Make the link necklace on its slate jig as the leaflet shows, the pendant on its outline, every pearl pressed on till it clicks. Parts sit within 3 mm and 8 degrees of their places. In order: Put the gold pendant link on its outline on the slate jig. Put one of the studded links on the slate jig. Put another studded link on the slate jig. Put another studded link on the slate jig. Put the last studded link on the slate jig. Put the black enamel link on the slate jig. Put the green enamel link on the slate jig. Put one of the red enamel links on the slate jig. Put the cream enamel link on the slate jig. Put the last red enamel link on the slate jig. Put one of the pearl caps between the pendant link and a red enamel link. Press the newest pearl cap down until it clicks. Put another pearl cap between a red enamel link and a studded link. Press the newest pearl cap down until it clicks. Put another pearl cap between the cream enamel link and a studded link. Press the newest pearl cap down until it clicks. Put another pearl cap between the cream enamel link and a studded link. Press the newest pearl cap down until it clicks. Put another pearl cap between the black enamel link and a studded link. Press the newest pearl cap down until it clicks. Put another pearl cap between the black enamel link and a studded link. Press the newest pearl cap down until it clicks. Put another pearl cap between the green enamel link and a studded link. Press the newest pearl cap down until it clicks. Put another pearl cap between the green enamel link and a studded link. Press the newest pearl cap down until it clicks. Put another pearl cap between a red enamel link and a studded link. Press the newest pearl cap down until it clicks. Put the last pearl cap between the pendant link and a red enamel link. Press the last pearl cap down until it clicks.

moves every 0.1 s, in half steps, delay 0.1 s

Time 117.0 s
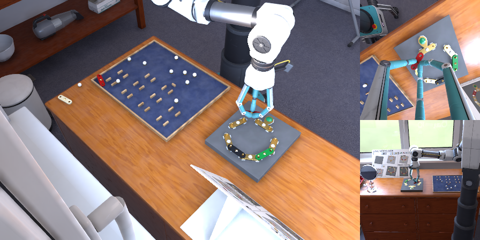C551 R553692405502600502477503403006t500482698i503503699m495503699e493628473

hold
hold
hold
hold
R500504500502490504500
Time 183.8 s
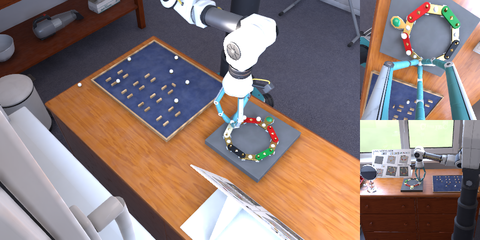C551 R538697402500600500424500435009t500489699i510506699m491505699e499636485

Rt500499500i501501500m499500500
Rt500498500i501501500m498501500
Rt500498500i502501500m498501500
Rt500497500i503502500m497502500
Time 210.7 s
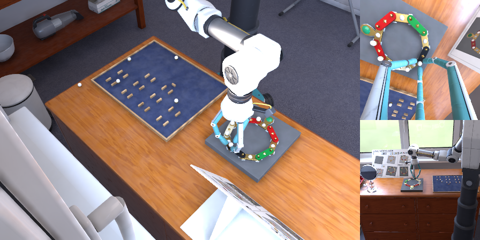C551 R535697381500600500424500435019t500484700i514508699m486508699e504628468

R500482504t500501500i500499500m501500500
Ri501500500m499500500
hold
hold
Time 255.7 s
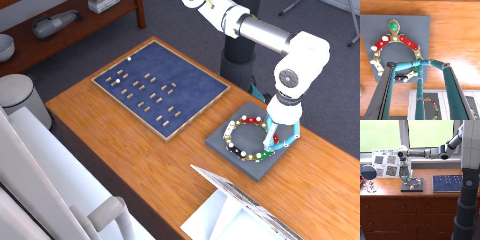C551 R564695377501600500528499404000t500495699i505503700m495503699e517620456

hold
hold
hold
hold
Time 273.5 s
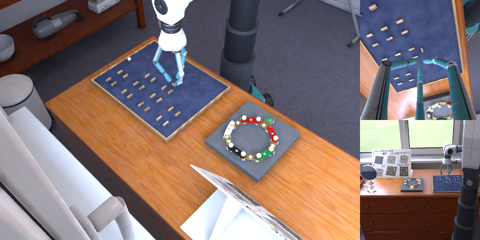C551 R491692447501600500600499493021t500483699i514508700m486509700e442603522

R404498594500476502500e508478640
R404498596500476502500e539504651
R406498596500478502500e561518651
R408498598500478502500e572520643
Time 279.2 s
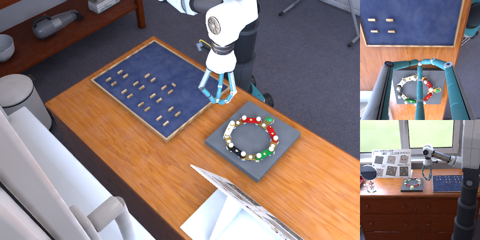C551 R530691418500600501596500528009t500489699i510505700m491505699e494640501

R621496434
R623496436
R621498438
R613498442
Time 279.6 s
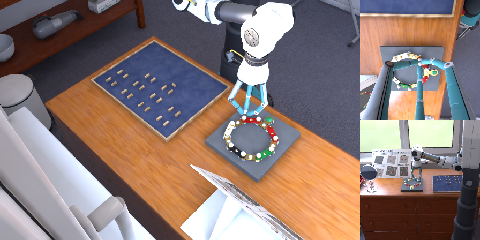C551 R551691406500600501596500528009t500489699i510505700m491505699e509639487

R599500450
R573510465
R548516479
R522514492
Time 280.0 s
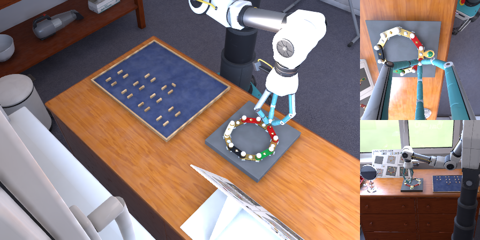C551 R567692398500600501596500528009t500489699i510505700m491505699e522635476

hold
hold
R502498502
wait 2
R496504508
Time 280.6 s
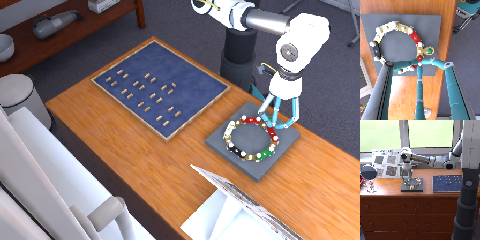C551 R569694396501600500596499528009t500489699i510505700m491505699e524635475

R490510512
R490512512
R494512508
R500510504
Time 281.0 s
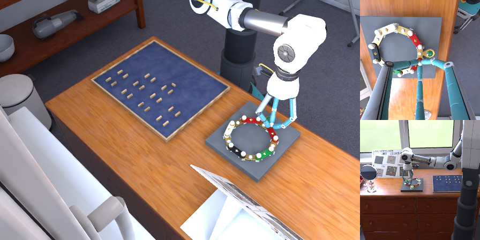C551 R567696398501600500596499528009t500489699i510505700m491505699e523635477

R502510502t500506498i492495497m507496498
R502506502t500502499i497498499m502499499
Rt500499500i501500500m499500500
Rt500499500i501501500m499501500
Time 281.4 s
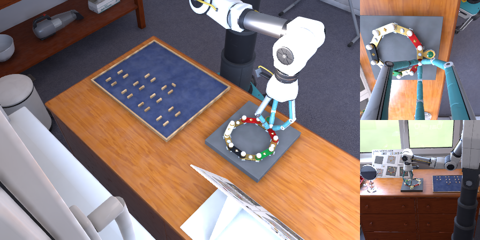C551 R568697398501600500596499528010t500488699i510506700m490505699e522635477

Rt500498500i501501500m499501500
Rt500498500i502501500m498501500
R500498504t500496500i503502500m497502500
Rt500497500i503502500m497502500
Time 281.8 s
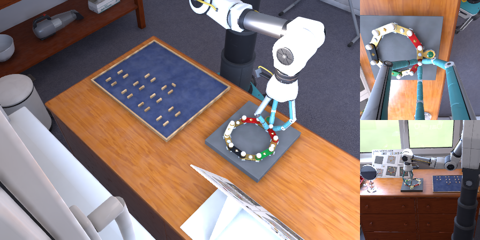C551 R568698398501600500596499528015t500486699i512507700m488507699e522635477

hold
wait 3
R500496502i498499499m501499500
R500488502t500501500i499499499m501500500
R500480502t500500501
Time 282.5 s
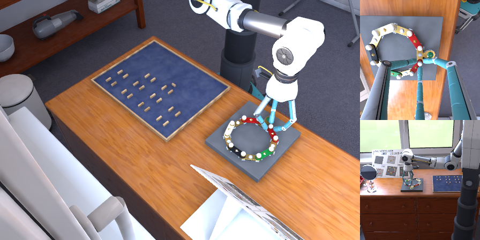C551 R567698398501600500596499528020t500483699i514508699m486508699e522636477

R500478502t500504499i494497498m505497498
R502482502t500501500i500500501m500499500
Rm499500501
hold
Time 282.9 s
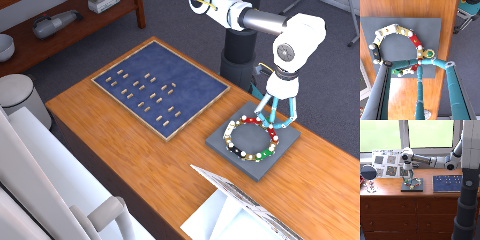C551 R567695398501600500596499528015t500486699i512507699m489506699e522635477

Rm499501500
Rt500505500i495497500m505497500
hold
Rt500505500i495497500
Rt500505500i495497500m505497500
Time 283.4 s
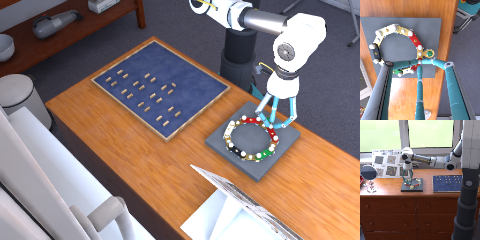C551 R567695398501600500596499528012t500488700i511506700m489506700e522635477

Rt500505500i495497500m505497500
Rt500505500i495497500m505497500
Rt500503499i495497498m505498498
R500500502t500506498i492495497m508496497
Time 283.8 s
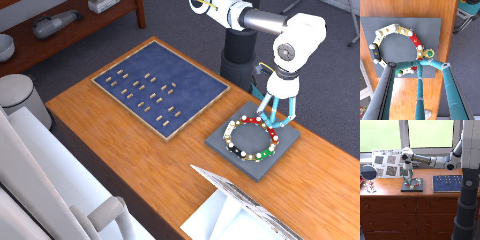C551 R567695398501600500596499528000t500494700i505503701m494503701e522635477

R500504502
R500510502t500506498
R500512504
R500516502t500508497i489493495m511494495
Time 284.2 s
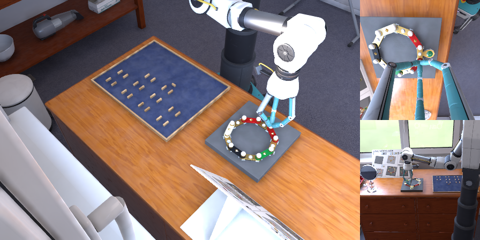C551 R567695398501600500596499528000t500494700i505503700m495503700e522635477

R500518502
hold
Rt500508497
hold
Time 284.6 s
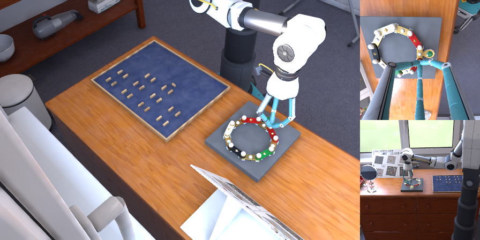C551 R568696398501600500596499528000t500495699i505502699m495502700e522635477

hold
R498500502i488494496
R498482502i489494496
R498454502t500500499i496498498m503498498e506498494
R498424498t500487500i510506499m490506499
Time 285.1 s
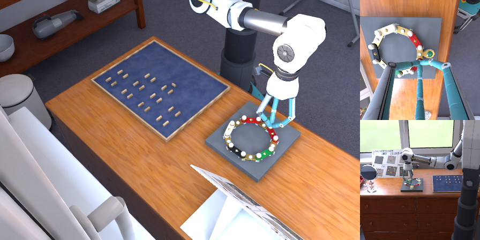C551 R567695398501600500596499528000t500495699i505503700m495503700e522635477

R496404490t500479500i519511500m481511500
R488402476t500480501i519511501m481511501
R477424452500500502500
R469450435
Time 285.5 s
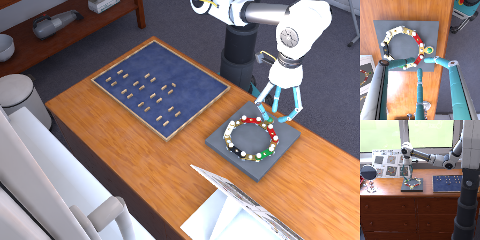C551 R566682396501600500596499528037t500475699i521512700m479512700e523633473

R465474431
R469488439
R479494460
hold
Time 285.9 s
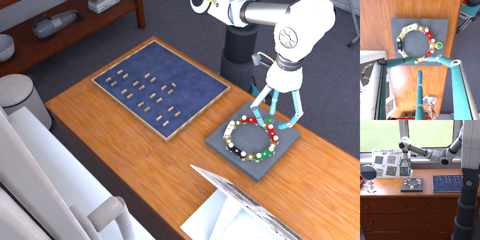C551 R561676384500600500596500528045t500471700i525514700m475514700e523627464

hold
hold
hold
hold
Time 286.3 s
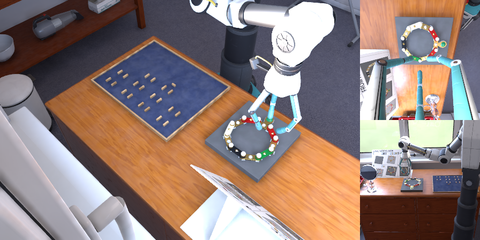C551 R560675382500600500596500528045t500471700i525514700m475514700e522626463

hold
hold
hold
hold
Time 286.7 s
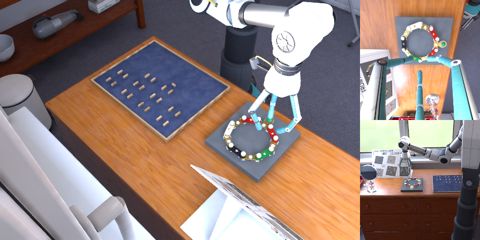C551 R560675382500600500596500528045t500471700i525514700m475514700e522626463

hold
hold
hold
hold
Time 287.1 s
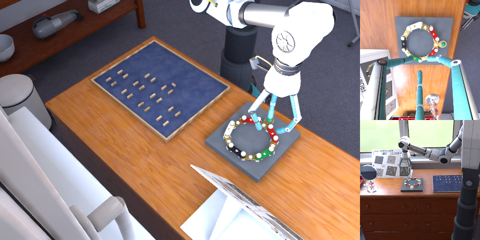C551 R560675382500600500596500528045t500471700i525514700m475514700e522626463

done
